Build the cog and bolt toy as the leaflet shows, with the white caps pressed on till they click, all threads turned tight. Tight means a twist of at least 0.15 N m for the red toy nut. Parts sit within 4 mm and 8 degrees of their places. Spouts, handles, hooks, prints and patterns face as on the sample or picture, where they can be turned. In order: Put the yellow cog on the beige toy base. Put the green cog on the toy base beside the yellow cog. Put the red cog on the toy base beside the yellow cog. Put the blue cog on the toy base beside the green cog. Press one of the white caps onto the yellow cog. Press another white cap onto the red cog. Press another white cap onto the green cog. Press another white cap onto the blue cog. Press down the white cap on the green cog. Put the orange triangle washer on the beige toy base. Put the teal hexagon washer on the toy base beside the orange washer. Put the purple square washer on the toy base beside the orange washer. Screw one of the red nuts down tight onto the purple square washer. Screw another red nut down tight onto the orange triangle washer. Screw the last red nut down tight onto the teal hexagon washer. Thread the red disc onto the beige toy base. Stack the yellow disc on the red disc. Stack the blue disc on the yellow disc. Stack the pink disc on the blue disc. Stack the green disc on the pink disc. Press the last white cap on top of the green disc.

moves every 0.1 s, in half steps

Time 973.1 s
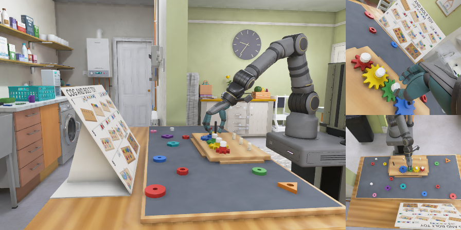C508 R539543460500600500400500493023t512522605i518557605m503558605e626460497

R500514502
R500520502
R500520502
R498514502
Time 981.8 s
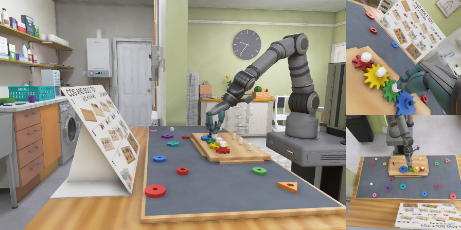C508 R539544459499600500400499492000t512538604i518543605m504543604e626460496

R498522502t503517493i499489495
hold
Ri497491495
hold
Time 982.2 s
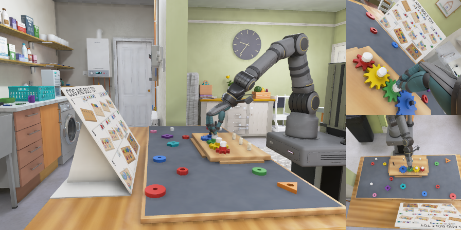C508 R539544459499600500400499492000t512540603i519542605m504541604e626460496

Ri497491496
hold
hold
R499512506
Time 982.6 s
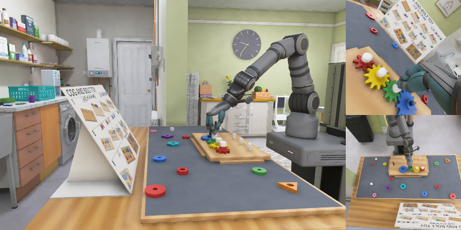C508 R539544459499600499400499492000t511540603i518543605m503542604e626460496

R499504506t503513494i499490496
R499496506
R499492504i498491496
R500490502t502511495m500497498
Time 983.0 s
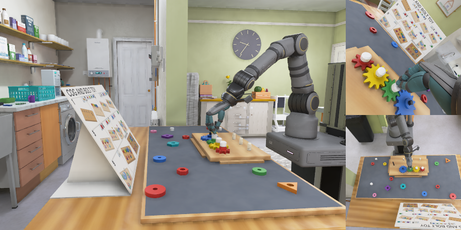C508 R539544460500600500400500492000t511541603i519542605m503542605e626460496

hold
Rt503512495
Rt504513494i499490495m501496498
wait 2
R492490512500506500500i499491496
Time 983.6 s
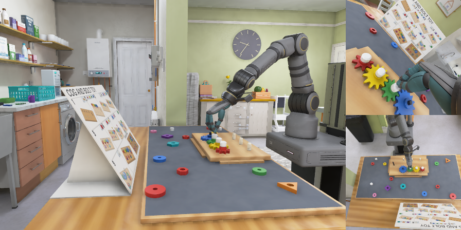C508 R539543460500600500400500493000t511541603i518542605m504543605e627459497

R486480528500510500500t502501498i500500499m499504500
R472478558500514500500t501483501i501513501m499515501
R461484583500516500500t500474501i501519501m499518501
R451492601500516500500i501518501
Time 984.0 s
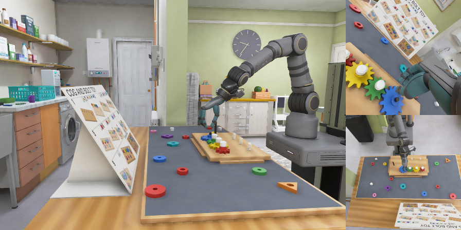C508 R534540470500600500400500501019t512525604i519556606m503557606e627459499

R448496608500514500500i499511500m500509500
R447496610500514500500t500494500e471508537
R447498610500514500500t501498500m501502500e467510546
R447500612500514500500t501500501i499500500m501500500e465514553
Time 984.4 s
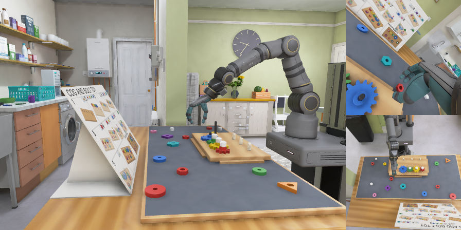C508 R524539490500600500401500510035t512515604i518563606m503563605e622460505

R447502610500512500500e463518553
R447506610500512500500e462522558
R447506610500512502500e461528562
R449508610500514502500e462534568
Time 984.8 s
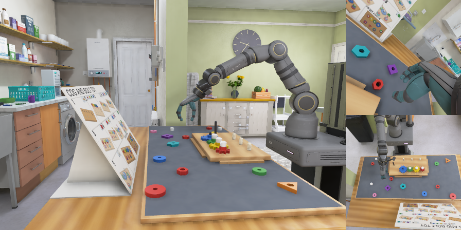C508 R515540510500600500402500518034t512516605i518563606m504563605e615464515

R449510610500514502500e462542570
R449514610500514500500e461546564
R449516610500514500500
R451522601500514500500
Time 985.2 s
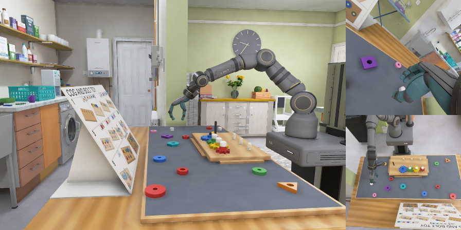C508 R506543530501600500404501527034t512516605i518563606m504563605e608473527

R455526592500516502500
R468528567500514502500
R481526541500512502500
R492518518
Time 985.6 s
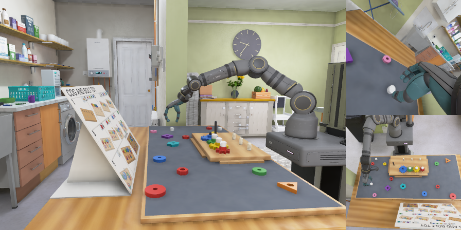C508 R500548541500600500406500535034t512516605i518563606m504563605e602480531

R495510507500504500500
hold
hold
R500500500
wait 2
R502518500
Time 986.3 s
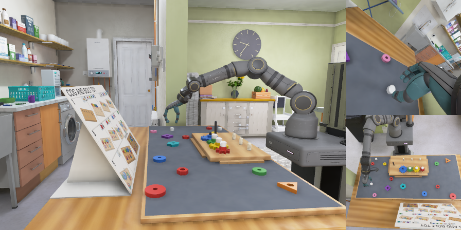C508 R500549542500600500407500536034t512516605i518563606m504563605e601481531

R503534497
R503542497
R502536498
R500526500
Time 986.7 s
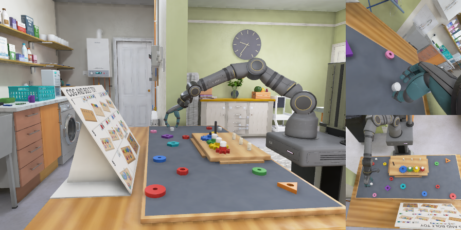C508 R500555541500600500407500536034t512516605i518563606m504563605e600483531

hold
R500504500
hold
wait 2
R500500502t500506500i500494500m500495500
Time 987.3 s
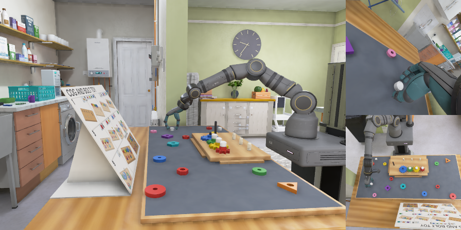C508 R500557541500600500407500535034t512516605i518563606m504563605e599483531

R498502502
Rt500506500i500494500m500494500
Rt500505500i500494500m500494500
Rt500505500i500494500m500494500
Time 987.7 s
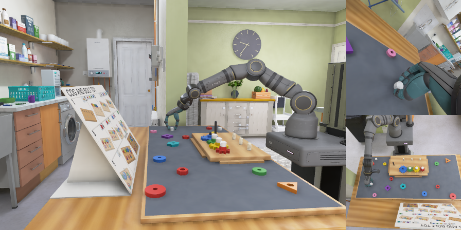C508 R500557542500600500407500536020t512523605i518556606m504556606e599484531

Rt500505500i500494500m500494500
Rt500501500i500498500m500494500
Rt501504499i500496499m500499499
Rt501509497i500494498m500499498
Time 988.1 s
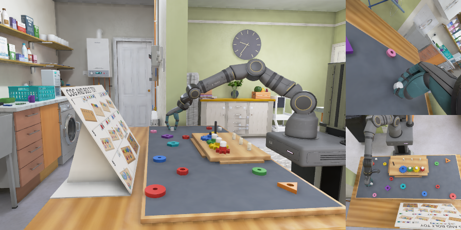C508 R500557542500600500407500536016t513523605i518552606m503552606e599484531

R502496500t501512497i500494498
R503480497t501510497m500498499
R508462490i499494498m500497499
R519448465
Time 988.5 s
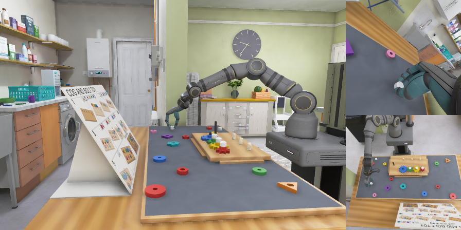C508 R501554541500600500407500536015t513525604i518552606m503553605e600482531

R533446439i499493498
R547452416
R555462406e545440447
R558470401t501510498
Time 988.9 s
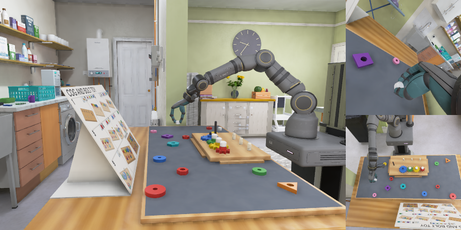C508 R508545528500600500406500535015t513525604i518552606m503553605e607472525

R557476399t501511497i500492497m500496499
R557482397t501512497i500491497
R557486397t501510497i500492498
R559488397t500509497i499494498m501497499
